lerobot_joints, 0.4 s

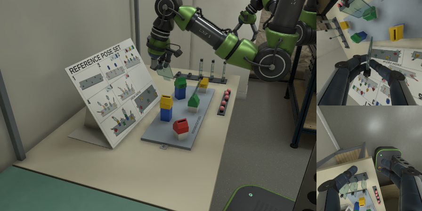R joints 41 -4 119 30 -90 142, 397 -412 181, -4 10 -99, -99 -10 3, 54, tips 0 -36 145, 12 35 146, -12 35 146. L joints 17 -1 121 -3 -103 -105, 479 264 220, 26 -53 -81, 12 85 -52, 0, tips 0 7 144, 12 -8 146, -12 -8 146. Torso joints 769. Base. Camera -49 1041 550, 51 -72 -47, -82 -57 0
{"right_j1.pos": 40.8, "right_j2.pos": -4.2, "right_j3.pos": 119.5, "right_j4.pos": 30.1, "right_j5.pos": -90.0, "right_j6.pos": 142.3, "right_grip.pos": 43, "right_thumb_x.pos": 0.0, "right_thumb_y.pos": -36.2, "right_thumb_z.pos": 145.0, "right_index_x.pos": 11.5, "right_index_y.pos": 34.8, "right_index_z.pos": 146.4, "right_middle_x.pos": -11.5, "right_middle_y.pos": 34.8, "right_middle_z.pos": 146.4, "left_j1.pos": 17.0, "left_j2.pos": -0.8, "left_j3.pos": 121.4, "left_j4.pos": -3.1, "left_j5.pos": -102.8, "left_j6.pos": -104.8, "left_grip.pos": 0, "left_thumb_x.pos": 0.0, "left_thumb_y.pos": 7.1, "left_thumb_z.pos": 144.2, "left_index_x.pos": 11.5, "left_index_y.pos": -8.4, "left_index_z.pos": 146.4, "left_middle_x.pos": -11.5, "left_middle_y.pos": -8.1, "left_middle_z.pos": 146.1, "t1.pos": 769.1, "forward.pos": 0.0, "left.pos": 0.0, "turn_left.pos": 0.0}

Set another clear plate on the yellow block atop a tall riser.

{"right_j1.pos": 40.8, "right_j2.pos": -4.2, "right_j3.pos": 119.4, "right_j4.pos": 30.1, "right_j5.pos": -90.0, "right_j6.pos": 142.3, "right_grip.pos": 43, "right_thumb_x.pos": 0.0, "right_thumb_y.pos": -36.5, "right_thumb_z.pos": 145.1, "right_index_x.pos": 11.5, "right_index_y.pos": 35.5, "right_index_z.pos": 146.4, "right_middle_x.pos": -11.5, "right_middle_y.pos": 35.4, "right_middle_z.pos": 146.5, "left_j1.pos": 29.3, "left_j2.pos": -2.9, "left_j3.pos": 119.0, "left_j4.pos": -2.9, "left_j5.pos": -106.2, "left_j6.pos": -100.6, "left_grip.pos": 0, "left_thumb_x.pos": 0.0, "left_thumb_y.pos": -20.0, "left_thumb_z.pos": 128.1, "left_index_x.pos": 11.5, "left_index_y.pos": 16.6, "left_index_z.pos": 132.4, "left_middle_x.pos": -11.5, "left_middle_y.pos": 15.6, "left_middle_z.pos": 133.3, "t1.pos": 769.2, "forward.pos": 0.0, "left.pos": -0.1, "turn_left.pos": 0.0}
